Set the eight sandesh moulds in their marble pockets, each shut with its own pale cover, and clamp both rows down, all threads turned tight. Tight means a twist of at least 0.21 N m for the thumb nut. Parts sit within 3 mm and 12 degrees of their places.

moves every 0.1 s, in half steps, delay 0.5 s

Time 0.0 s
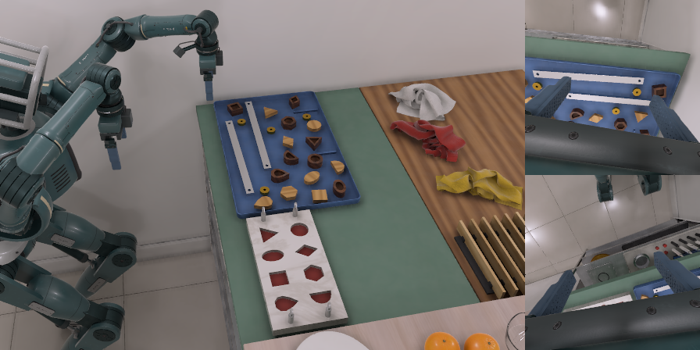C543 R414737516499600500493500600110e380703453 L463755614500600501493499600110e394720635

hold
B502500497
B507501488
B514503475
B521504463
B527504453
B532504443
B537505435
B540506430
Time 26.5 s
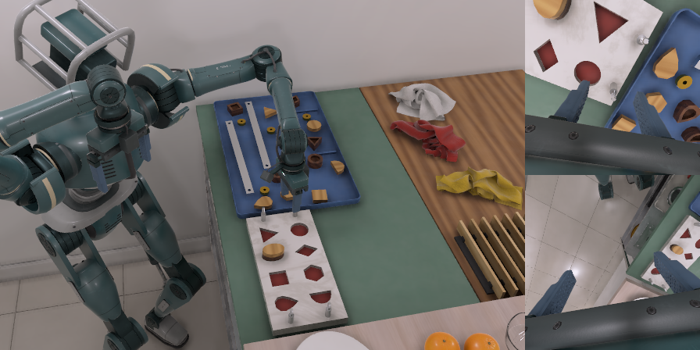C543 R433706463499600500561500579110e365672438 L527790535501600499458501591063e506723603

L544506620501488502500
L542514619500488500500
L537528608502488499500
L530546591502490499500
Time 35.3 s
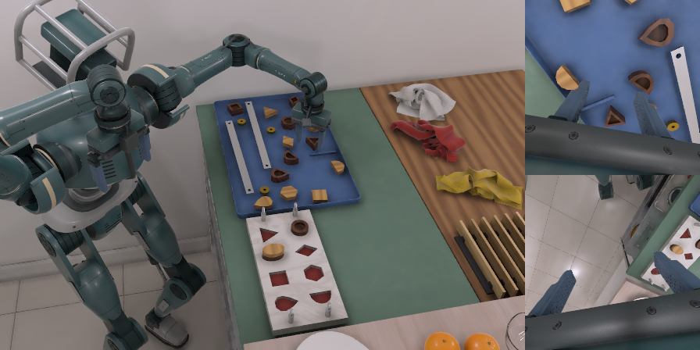C543 R433706463499600500561500579110e365672438 L542788597500600499411501545063e481735638

L516542601502496499500
L513556579502496499500
L509554545502496499500
L505544521
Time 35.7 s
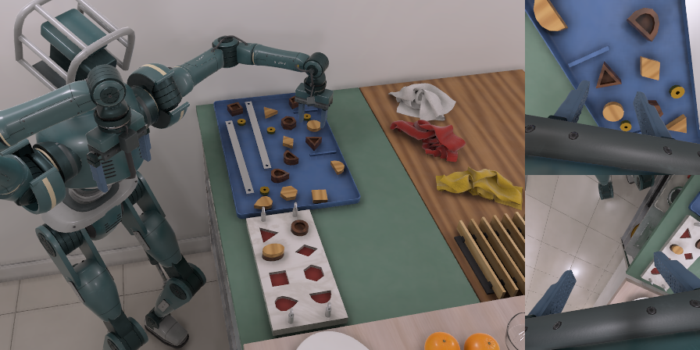C543 R433706463500600500561500579110e365672438 L545789620500600499409500542063e474740643

L502524503
L500508500
hold
hold
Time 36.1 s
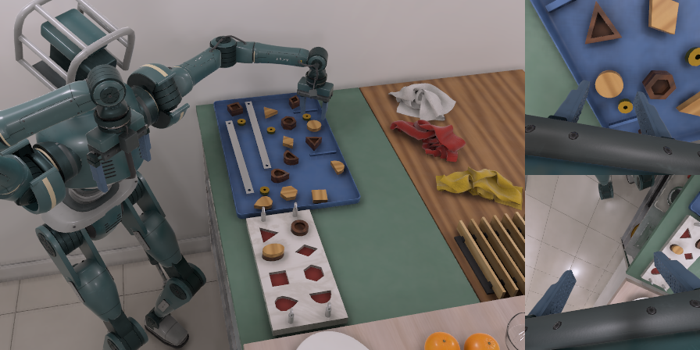C543 R433706463500600500561500579110e365672438 L547800638499600500408500539063e473740643

L506506498502510499500
L512512497503518501500
L508516497503514501500
L502520499
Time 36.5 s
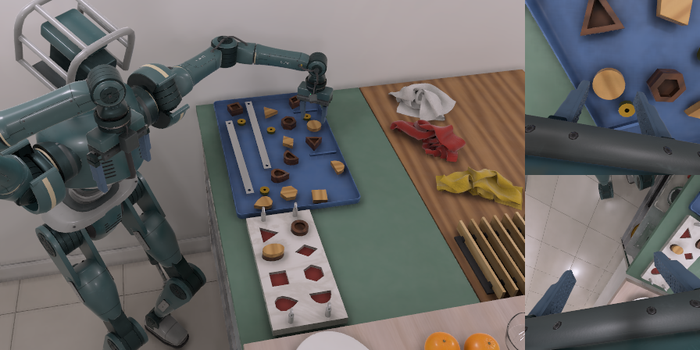C543 R433706463499600500561500579110e365672438 L547803638500600500408500539063e473740643

L500522500
L500520500
L500518500
L501514502
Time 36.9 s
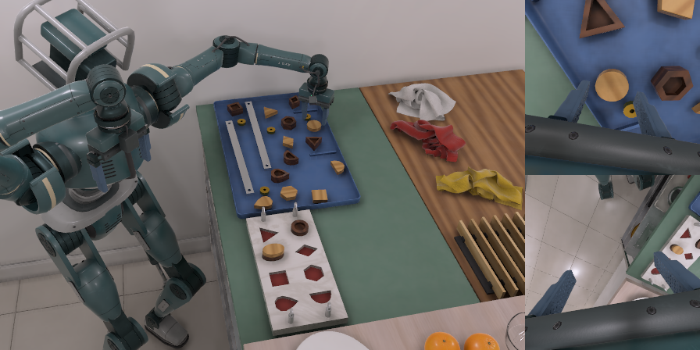C543 R433706463499600500561500579110e365672438 L549805638500600502412499547063e475739642

L501508502
hold
hold
L500500500500500500476
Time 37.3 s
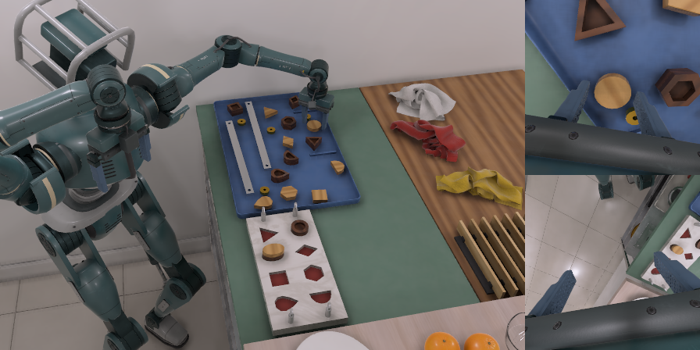C543 R433706463499600500561500579110e365672438 L549810638500600502412499547063e476738642

hold
hold
hold
L499496498
L499474496e491508504
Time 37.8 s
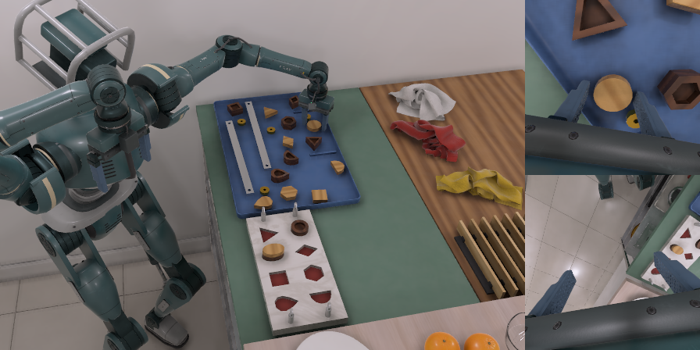C543 R433706463499600500561500579110e365672438 L549811638500600502412499547063e476738641

L499448491e487512506
L496420473498498501500
L492406450
L486418420500496500500
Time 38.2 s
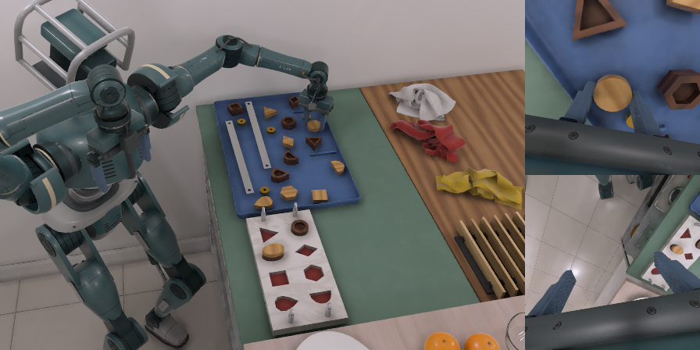C543 R433706463499600500561500579110e365672438 L549811638500600502412499547048e476738641

L484440395500494500500
L484466380500494500500
L482484374498494501500
L480494371498494501500
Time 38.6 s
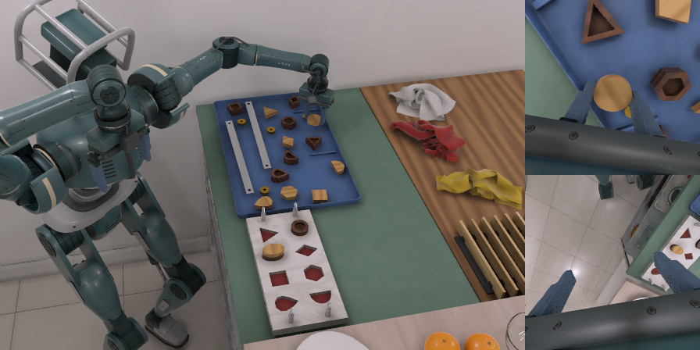C543 R433706463499600500561500579110e365672438 L548795632500600501411500546048e474739643

L481498373498494501500
L482500372498494501500
L481502370498494501500
L480502371498494501500e552468445
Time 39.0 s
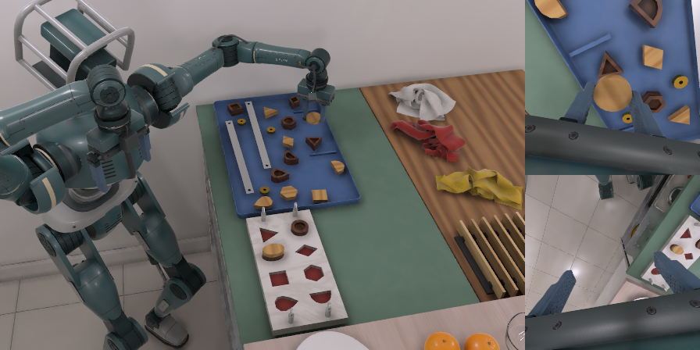C543 R433706463499600500561500579110e365672438 L545786608501600501409500542048e478737641

L480500371498494501500e554462437
L482498372499494498500
L482500372499494498500
L482500374498494501500
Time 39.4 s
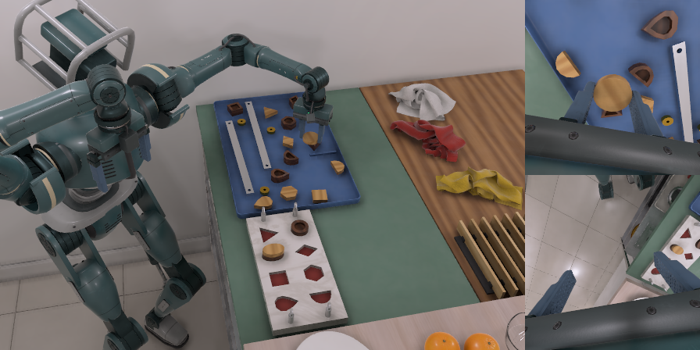C543 R433706463499600500561500579110e365672438 L541786584500600501408500539048e487732632

L481500373498494501500
L481500373497494499500e537474398
L483506379499494498500
L486528401499494498500
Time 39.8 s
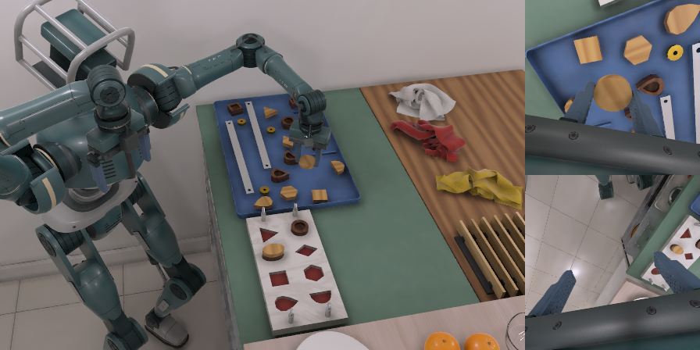C543 R433706463499600500561500579110e365672438 L537786556501600501406500534048e499724617

L489554427497494499500
L496558462
L500546486
L502526499500500500500
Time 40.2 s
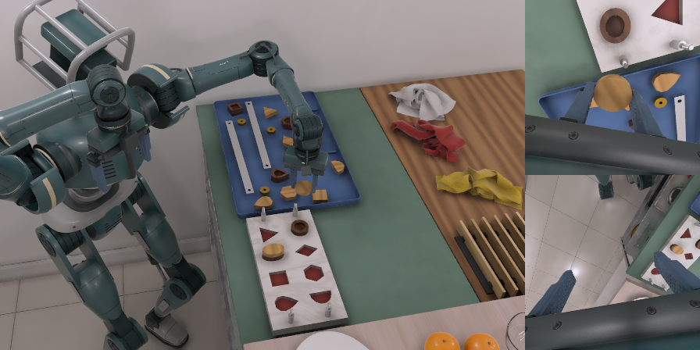C543 R433706463499600500561500579110e365672438 L533786528500600500405500530048e508719595

hold
L500500500
hold
L500500500
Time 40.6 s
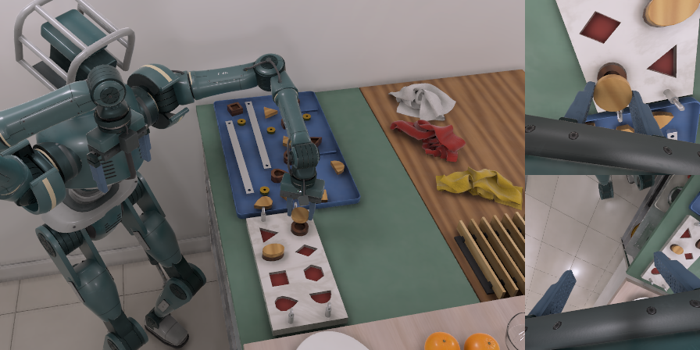C543 R433706463499600500561500579110e365672438 L531796515500600499404500527048e510723585

L501504502
L501508502
L501510502500498500500
L500510500
L498510501
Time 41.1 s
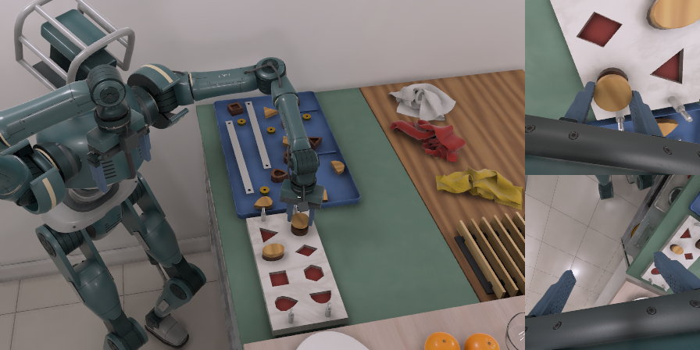C543 R433706463499600500561500579110e365672438 L531799515500600500404500527048e510724584

L500510500
L500510500
L500510500
L500506500
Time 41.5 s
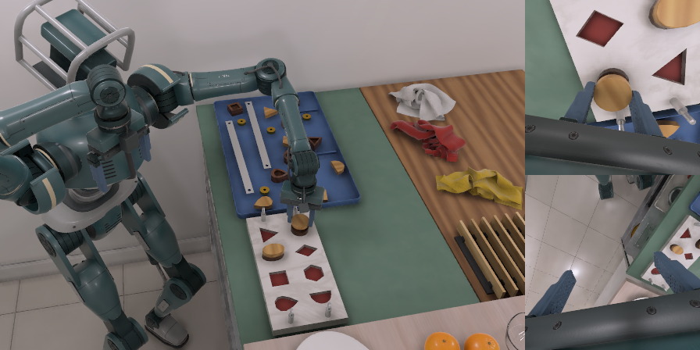C543 R433706463499600500561500579110e365672438 L531800515500600500403500526048e510725584

hold
hold
L500500500500500500513
hold
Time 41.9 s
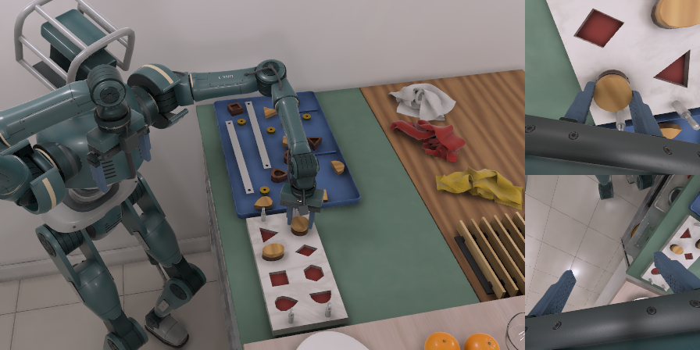C543 R433706463499600500561500579110e365672438 L531803515500600500403500526048e510726584

hold
hold
L500488500
L501466502
L502442518500502500500
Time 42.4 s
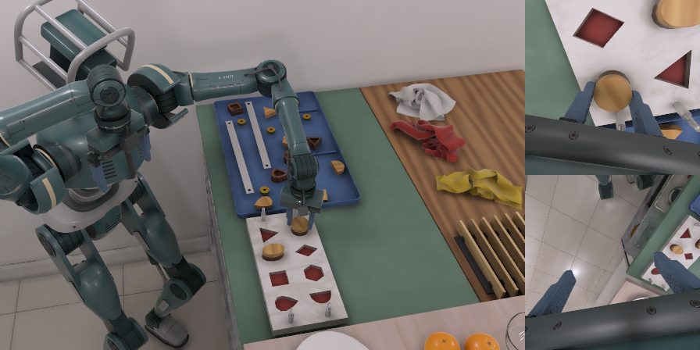C543 R433706463499600500561500579110e365672438 L531803515500600500403500526057e510726584

L505428543500504500500
L510440571500504500500
L515470596500506500500e478492585
L518494611500508500500
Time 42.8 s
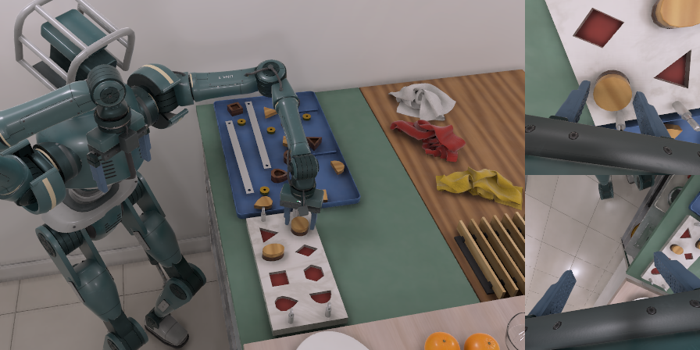C543 R433706463499600500561500579110e365672438 L531801515500600500403500526061e510724584

L517502617501508502500
L517502617501508502500
L519500616502508499500
L519500616502508499500
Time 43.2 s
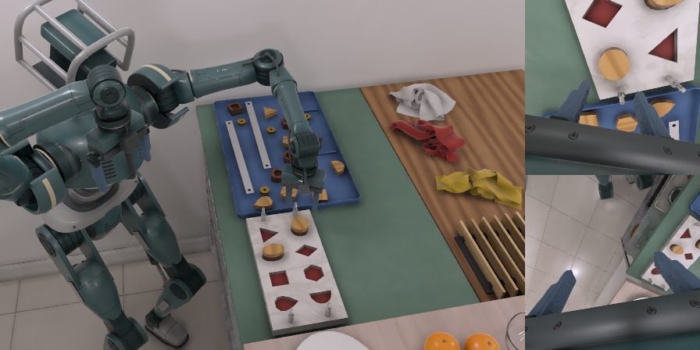C543 R433706463499600500561500579110e365672438 L533788526501600499404501528061e507721599

L516500615501508502500
L517500617501508502500
L519500616500508500500
L519502616502508499500
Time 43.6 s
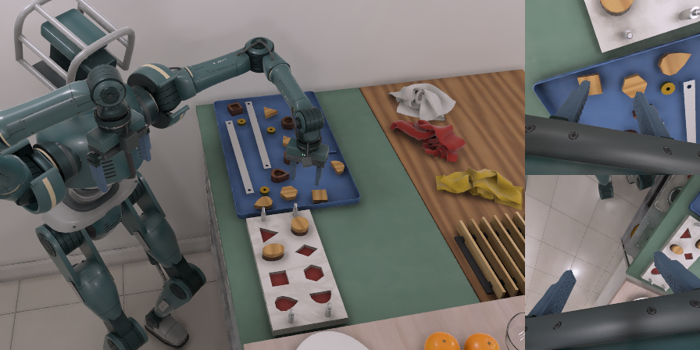C543 R433706463499600500561500579110e365672438 L537788555501600499406501535061e498726619

L519504616502508499500
L517512617500508500500
L516522612500508500500e464522525
L514538599502508499500e472524516
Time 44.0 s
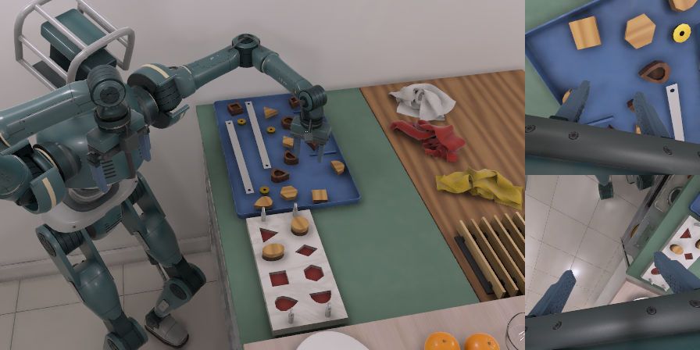C543 R433706463499600500561500579110e365672438 L540788577500600499408500540061e487732633

L513554579502508499500
L509558549
L504552527
L501532509
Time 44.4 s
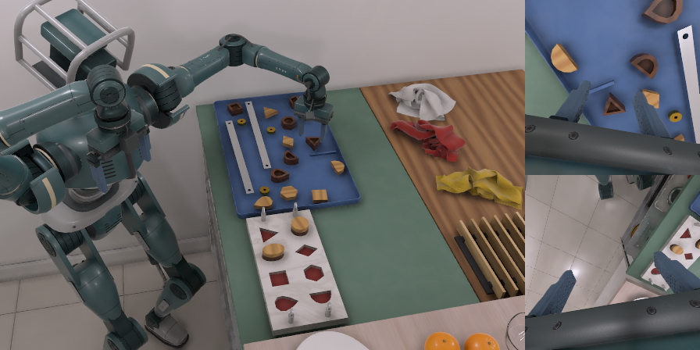C543 R433706463500600500561500579110e365672438 L544790602500600499411501546061e478737640

hold
L500502500500502500500
hold
hold
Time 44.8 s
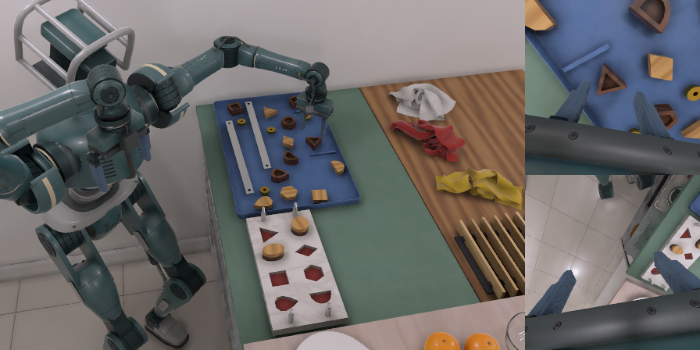C543 R433706463500600500561500579110e365672438 L546802617500600500413500550061e476739642

L503508501501502502500
L505516504501504502500
L502522503500504500500
L501522502
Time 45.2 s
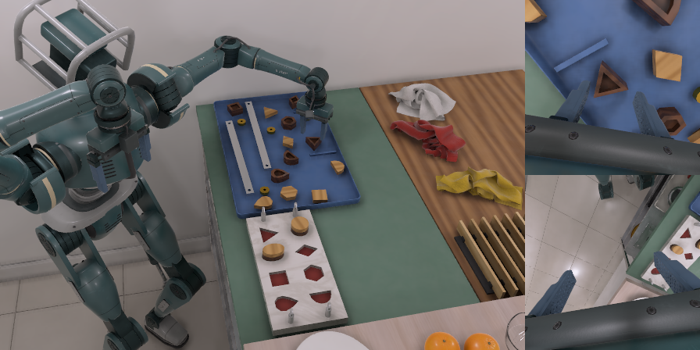C543 R433706463499600500561500579110e365672438 L546804618500600500414501550061e476739642

L500516500
L500510500
L500506500
hold
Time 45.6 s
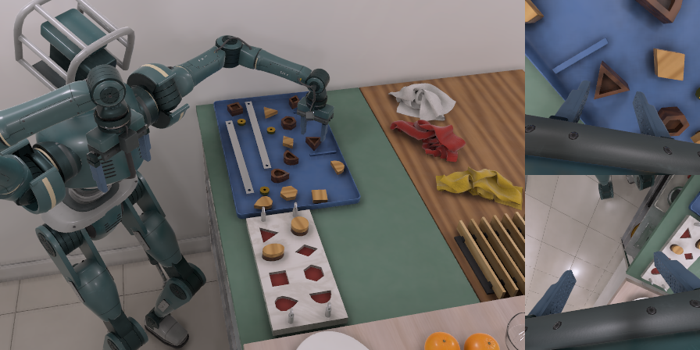C543 R433706463499600500561500579110e365672438 L547806618500600500415500552061e477738641

hold
hold
L500500500500500500476
hold
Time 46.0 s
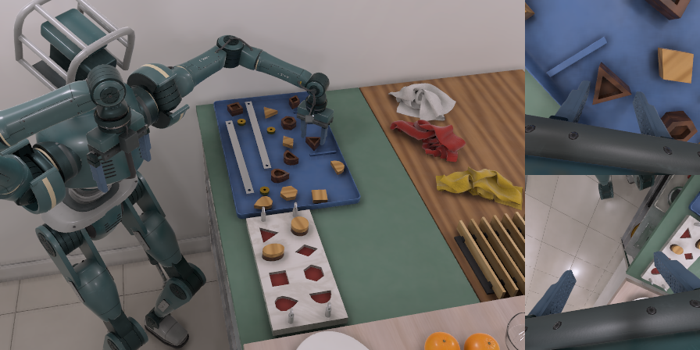C543 R433706463499600500561500579110e365672438 L547809618500600500415500553061e477738641

hold
hold
hold
hold
L499488498
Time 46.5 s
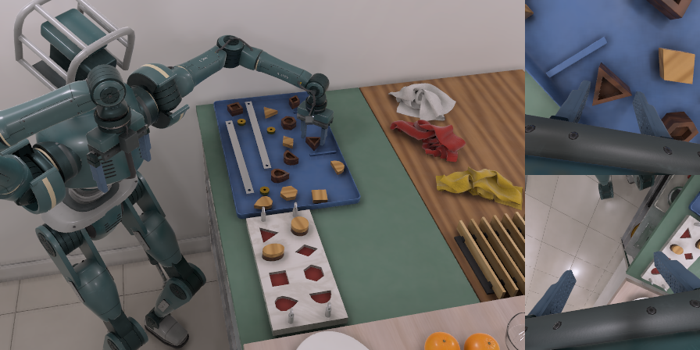C543 R433706463499600500561500579110e365672438 L547809618500600500415500553052e477738641

L498464497
L494436485
L487414467501504502500
L479412444501506502500
L469426419500508500500
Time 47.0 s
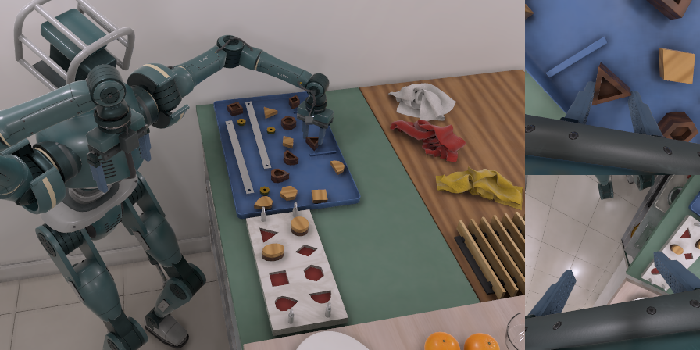C543 R433706463499600500561500579110e365672438 L546809618500600500415500552047e477738641

L461450401500508500500
L457472391501508502500
L457488384501508502500
L457498384500508500500
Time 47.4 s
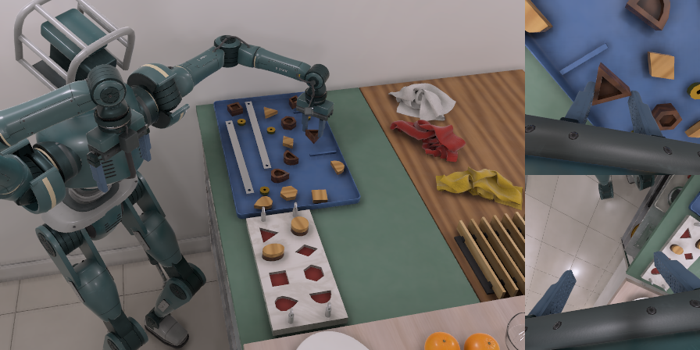C543 R433706463499600500561500579110e365672438 L545794613500600500416500554047e476738642

L455500385498510501500
L455500385498510501500
L457500384498508501500e550468446
L457500384500508500500e554460434
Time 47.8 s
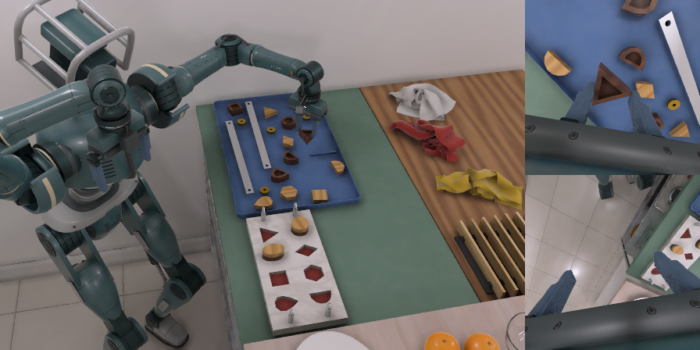C543 R433706463499600500561500579110e365672438 L536785591500600501419500559047e481735638

L457500384500508500500e555460424
L455500385498508501500e550464417
L457500387498508501500
L455500385499510498500
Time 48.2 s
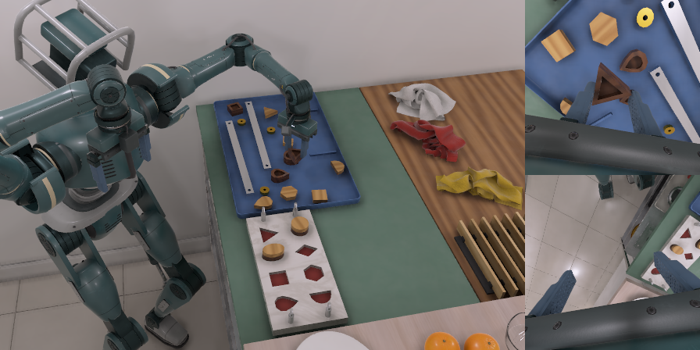C543 R433706463499600500561500579110e365672438 L527785567500600501423500564047e491729629

L457504384499510498500
L459512387498508501500
L467534409498508501500
L479564444497508499500e513512433
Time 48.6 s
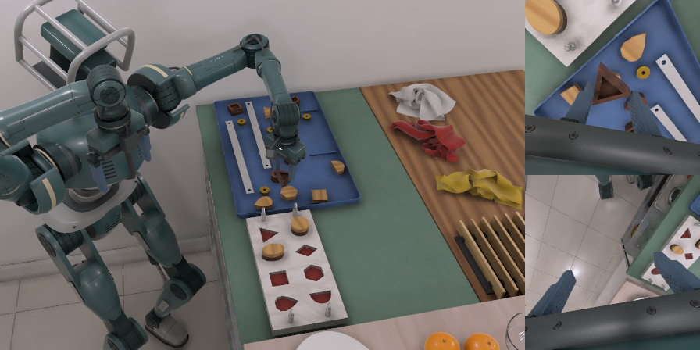C543 R433706463499600500561500579110e365672438 L518785542500600501427499568047e502721611

L492574474e508522466
L499562491498502501500
L502538499500502500500
L500516500
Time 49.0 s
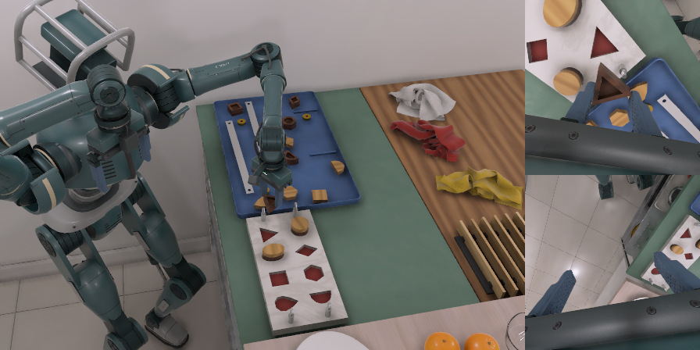C543 R433706463499600500561500579110e365672438 L508788515500600502432499574047e509719588

hold
hold
hold
L504500502
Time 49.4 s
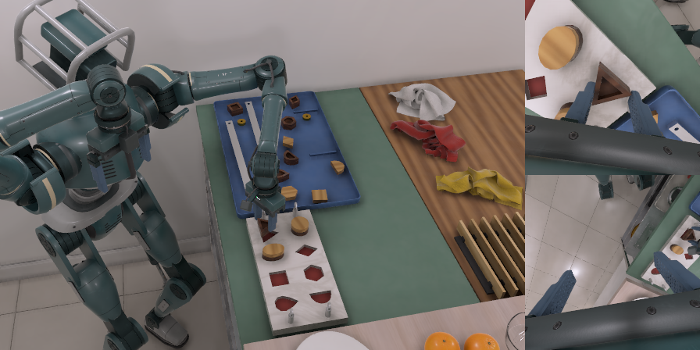C543 R433706463499600500561500579110e365672438 L507800512500600501434499575047e510723583

L508500504496500501500
L509502506494500499500
L506504505494502499500
L505506504
L503508501
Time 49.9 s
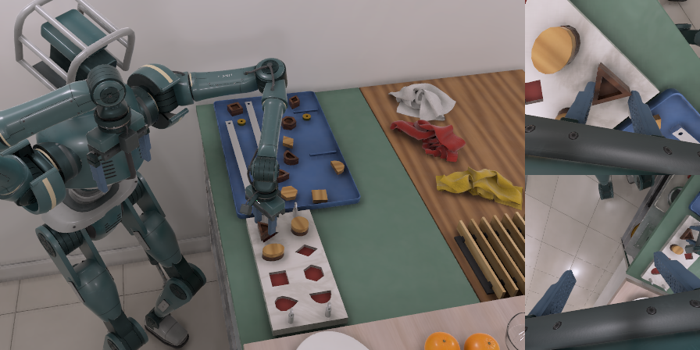C543 R433706463499600500561500579110e365672438 L506801512501600501435500576047e510723583

L502510499
L500512500
L500512500
L500510500
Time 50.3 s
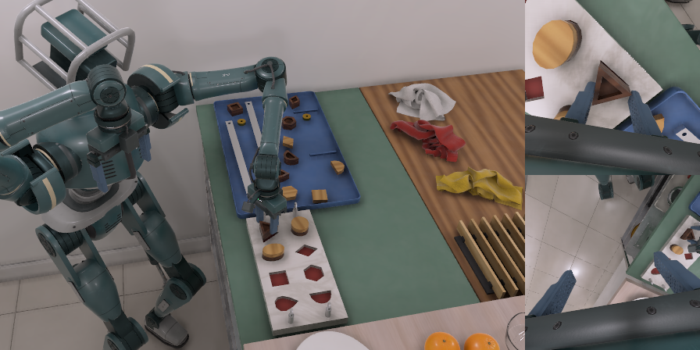C543 R433706463499600500561500579110e365672438 L508802513501600497435503576047e510724586

L500510500
L500508500
L500506500
hold
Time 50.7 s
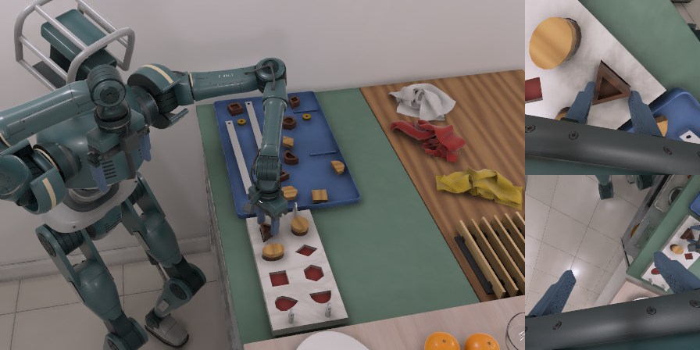C543 R433706463499600500561500579110e365672438 L508804513501600497435503576047e510725585

hold
L500502500500500500510
L500502500500500500508
hold
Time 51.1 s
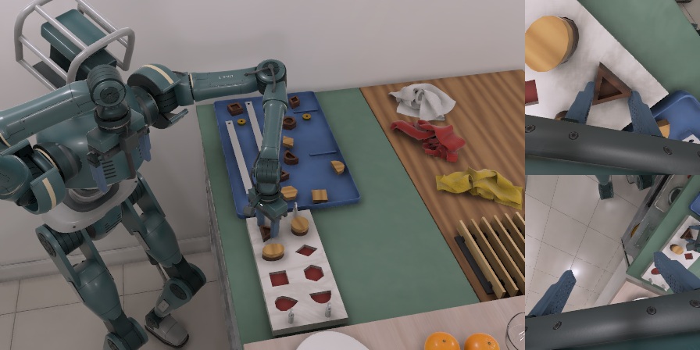C543 R433706463500600500561500579110e365672438 L508806513501600497435503576047e510726585

hold
L498494501
L499474503
L501448509500498500500
L505422528500494500500
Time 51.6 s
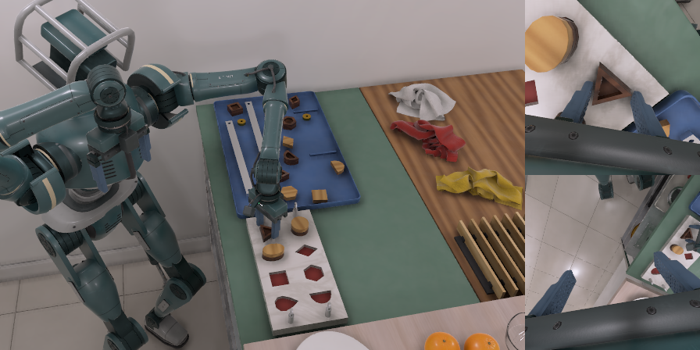C543 R433706463499600500561500579110e365672438 L508806513501600498435502576055e510726585

L507418553500488500500e483468567
L515444589500482500500e473484596
L519474616500476500500
L519498627501474502500
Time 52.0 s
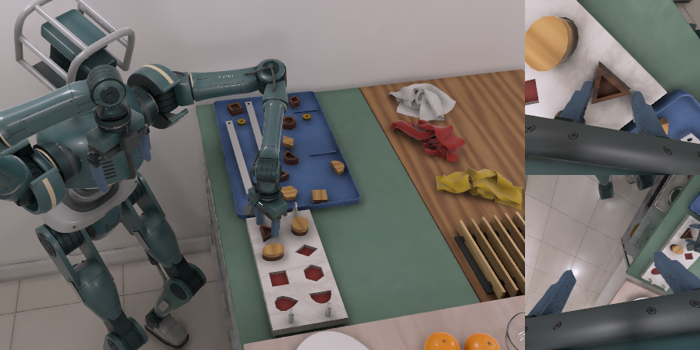C543 R433706463499600500561500579110e365672438 L508800514501600497435503576055e510724587

L520502625503474501500
L520502625503474501500
L520502625503474501500
L521500626501474502500
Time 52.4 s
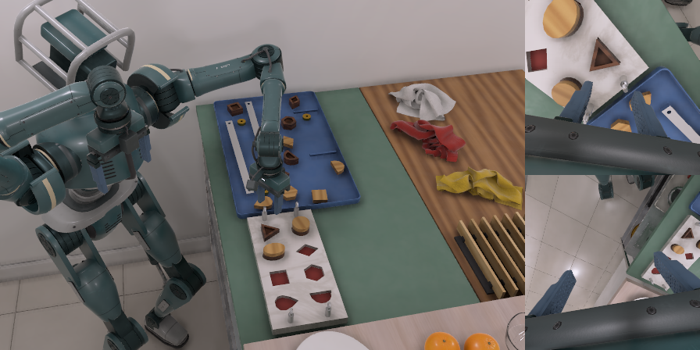C543 R433706463500600500561500579110e365672438 L510789527502600497427504569055e504721606

L520500625501476502500
L520502625503476501500
L520502625503474501500e420548550
L520500625503474501500e425546539
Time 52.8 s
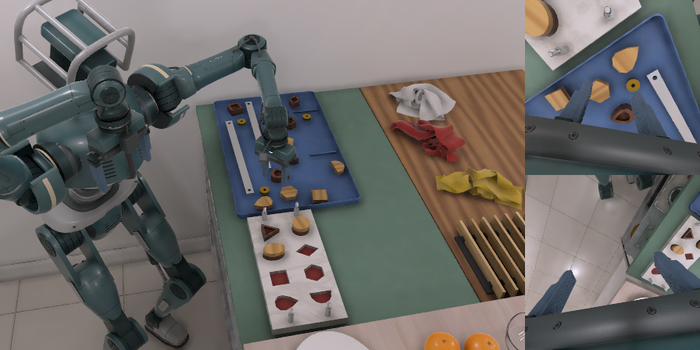C543 R433706463499600501561500579110e365672438 L514789554502600497415503553055e490730630

L521500626501474502500e431538530
L519502627501474502500e440528522
L520502625503474501500e451520517
L520502625503474501500e459508514
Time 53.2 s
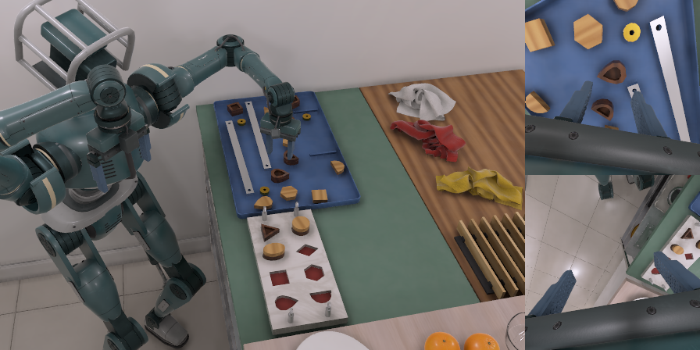C543 R433706463499600500561500579110e365672438 L519789581501600498407502537055e472740644

L521500626502474499500e469492511
L521500626502474499500e477488509
L521500626503474501500e491494504
L521502623503474501500e503494501
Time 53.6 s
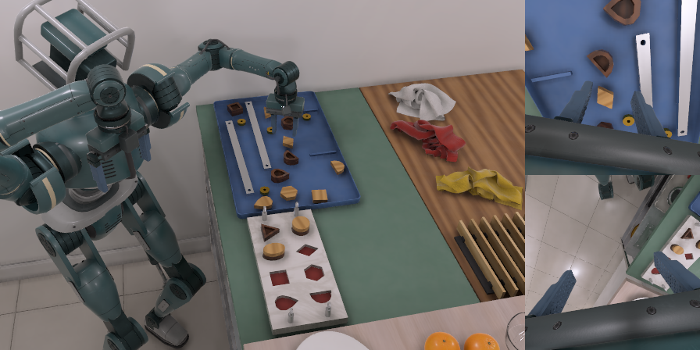C543 R433706463500600500561500579110e365672438 L522789607501600498402501518055e459747649

L521506623502474499500e509494499
L521514623502474499500e521494495
L520526617502476499500
L518546597502478499500
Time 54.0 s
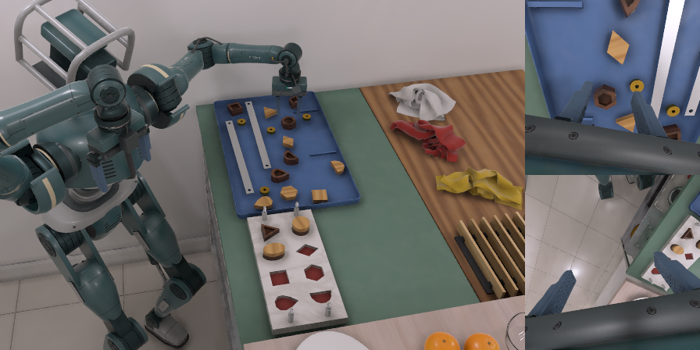C543 R433706463500600500561500579110e365672438 L526789634501600499400501499055e454746651

L514558573503480501500
L510552544503488501500
L506540520502494499500
L502522506
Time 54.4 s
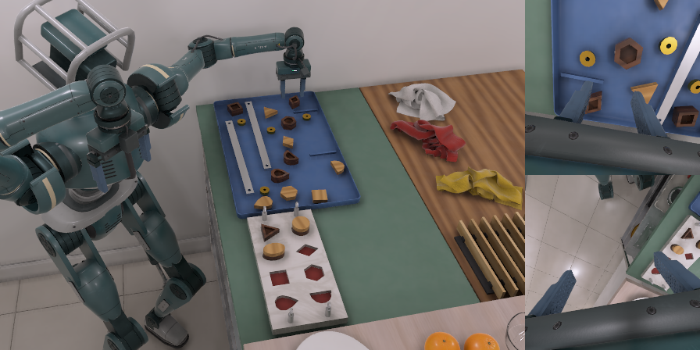C543 R433706463500600500561500579110e365672438 L530791661500600499402500480055e458745650

L501508502
hold
hold
L502514499503502501493
